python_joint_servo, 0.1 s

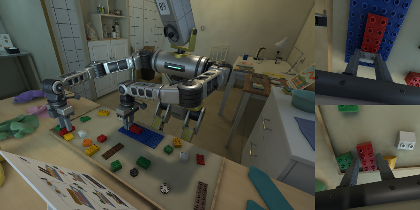R joints 73 45 -70 65 -105 92 11, 546 -345 42, 0 0 -100, -12 99 0, 38. L joints 86 -6 -99 85 -93 81 1, 354 -114 32, 0 0 -100, 100 -1 0, 30. Torso joints 313. Base. Camera 802 302 493, -76 -43 -49, -51 86 5
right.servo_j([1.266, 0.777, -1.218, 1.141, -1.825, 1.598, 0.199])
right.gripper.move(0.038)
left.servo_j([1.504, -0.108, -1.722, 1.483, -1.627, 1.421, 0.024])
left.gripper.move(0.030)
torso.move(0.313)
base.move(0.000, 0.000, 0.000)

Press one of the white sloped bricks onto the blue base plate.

right.servo_j([1.248, 0.772, -1.222, 1.133, -1.830, 1.576, 0.196])
left.servo_j([1.502, -0.108, -1.726, 1.485, -1.630, 1.417, 0.026])
left.gripper.move(0.001)
